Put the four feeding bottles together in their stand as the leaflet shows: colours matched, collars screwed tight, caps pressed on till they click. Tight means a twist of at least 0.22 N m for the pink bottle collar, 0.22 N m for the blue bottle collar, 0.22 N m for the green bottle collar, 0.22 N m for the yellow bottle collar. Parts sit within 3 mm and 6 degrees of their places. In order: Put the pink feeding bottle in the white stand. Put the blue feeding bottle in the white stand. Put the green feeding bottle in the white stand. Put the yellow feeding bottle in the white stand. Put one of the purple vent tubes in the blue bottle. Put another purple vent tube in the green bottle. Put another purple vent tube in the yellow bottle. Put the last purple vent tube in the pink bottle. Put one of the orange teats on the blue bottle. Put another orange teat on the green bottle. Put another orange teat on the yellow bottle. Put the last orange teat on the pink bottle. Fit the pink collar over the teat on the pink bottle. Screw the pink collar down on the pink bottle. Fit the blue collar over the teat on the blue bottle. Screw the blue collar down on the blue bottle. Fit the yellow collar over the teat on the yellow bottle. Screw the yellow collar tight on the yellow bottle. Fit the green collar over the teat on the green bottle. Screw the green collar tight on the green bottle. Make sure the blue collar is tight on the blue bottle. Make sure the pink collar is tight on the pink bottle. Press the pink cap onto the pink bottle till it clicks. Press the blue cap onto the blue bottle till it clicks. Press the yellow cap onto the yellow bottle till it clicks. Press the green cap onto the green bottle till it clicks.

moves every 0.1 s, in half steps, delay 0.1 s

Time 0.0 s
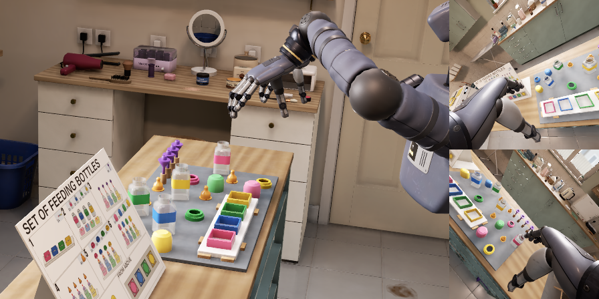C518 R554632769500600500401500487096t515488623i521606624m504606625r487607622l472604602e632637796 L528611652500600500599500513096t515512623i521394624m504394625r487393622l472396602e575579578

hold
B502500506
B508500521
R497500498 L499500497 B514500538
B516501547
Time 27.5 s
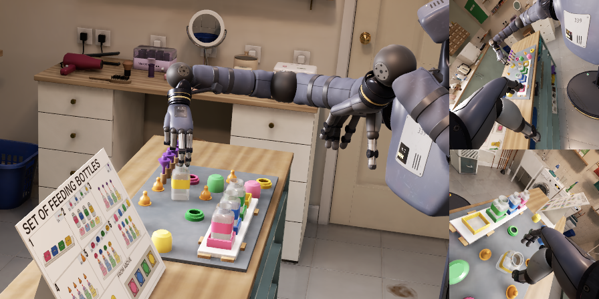C518 R485664720500600500510499400063t515508624i524585625m507586625r490540566l479539559e553623765 L572611589500600500536500407096t515512623i521394624m504394625r487393622l472396602e627607523

hold
hold
R500514500
R499530502t500505500i500496500m500496500
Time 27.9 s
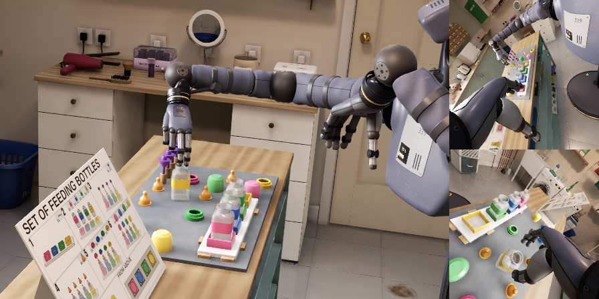C518 R485665720500600500510500400063t515508624i524585625m507586625r490540566l479539559e553623765 L572611589500600500536500407096t515512623i521394624m504394625r487393622l472396602e627607523

R501544503i500495500m500495500
R502550501t500505500i500495500m500495500
R500544500t500504500i500495500m500495500
R498534499t500504500i500495500m500495500
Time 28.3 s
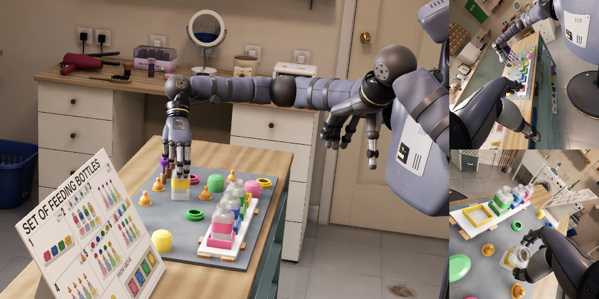C518 R485675720500600500509500400051t515513624i524579625m507579625r490540566l479539559e554627765 L572611589500600500536500407096t515512623i521394624m504394625r487393622l472396602e627607523

R500518500t500504500i500495500m500495500
Rt500504500i500495500m500495500
Rt500502500i500499500m500498500
Rt501511498i499496499m500496498r500500498l500501499
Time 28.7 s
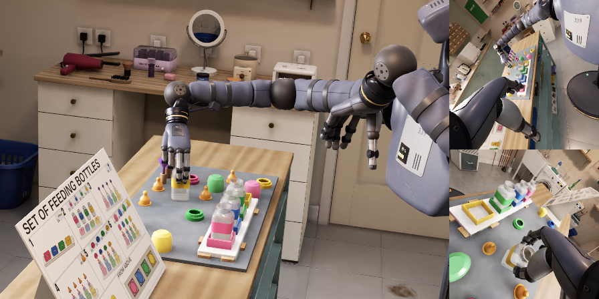C518 R485677720500600500510500400046t515515624i524575626m507576626r490540566l479539559e554628765 L572611589500600500536500407096t515512623i521394624m504394625r487393622l472396602e627607523

Rt502520496i499492498m499492497r500500497l501500497
Rt502522496i499490498m499490497r500500497l501501497
R501496498t501521496i499488498m500489497r500500497
R506474499t501521496r500500497l500500498
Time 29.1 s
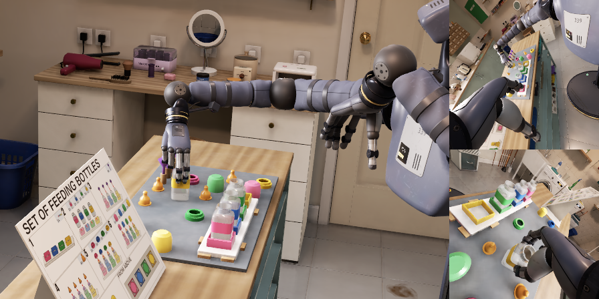C518 R485677720500600500509500400043t515518624i524575625m506575625r490540563l479540556e554628765 L572611589500600500536500407096t515512623i521394624m504394625r487393622l472396602e627607523

R514452497500502500500r500500497l500500498e511476517
R541446489500508500500r500500497l500500498
R571452479500514500500
R593470475500520500500r500501497l500501498
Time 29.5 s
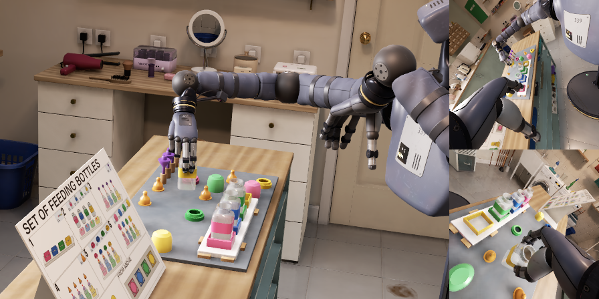C518 R493667717500600501504501400043t515517624i524575625m507575625r490540559l479540554e561623773 L572611589500600500536500407096t515512623i521394624m504394625r487393622l472396602e627607523

R604490472500522500500
R608500470498522499500
R603502470498522499500r500501499l500501499
R584502474498518499500
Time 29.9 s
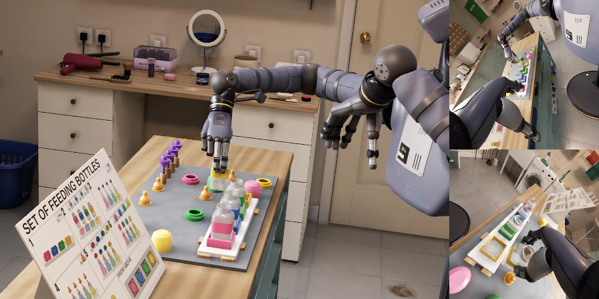C518 R516665711500600501487501401043t515517624i524575625m507575625r490541557l478541552e577618785 L572611589500600500536500407096t515512623i521394624m504394625r487393622l472396602e627607523

R560502482498512499500
R532502492498506499500r499501499
hold
R500500500
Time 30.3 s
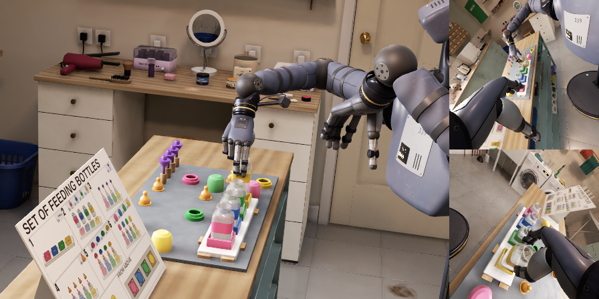C518 R525666709500600500481500402043t515517624i524575625m507575625r490542556l478542551e583616788 L572611589500600500536500407096t515512623i521394624m504394625r487393622l472396602e627607523

hold
R500502500
R500516500
R501530498500502500500
